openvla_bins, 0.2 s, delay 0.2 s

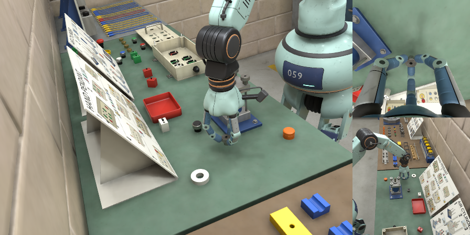R 129 49 799, 16 82 55, -60 53 -61, 19, tips 0 -17 147, 14 9 146, -16 9 147. Base. Camera 546, -15 -82 -55

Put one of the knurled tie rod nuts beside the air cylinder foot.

129 130 129 128 128 128 7 128 122 131 135 132 132 122 132 132 128 128 128
